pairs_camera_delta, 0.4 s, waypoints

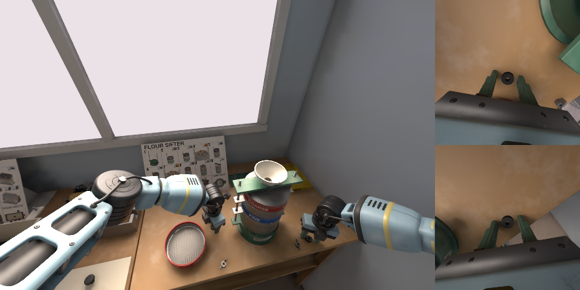R 383 385 635, 0 81 58, 95 18 -25, 42. L -18 358 679, 0 82 57, 53 49 -70, 42. Base. Camera 695, 0 -82 -57

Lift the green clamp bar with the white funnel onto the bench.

R: position x=+0 y=-48 z=-34 rotation rx=+0.0 ry=-0.1 rz=+0.1 | L: position x=+1 y=-99 z=-59 rotation rx=+3.0 ry=+8.5 rz=-4.1 grip=+30 | base forward=+0 left=+0 turn_left=+0.0
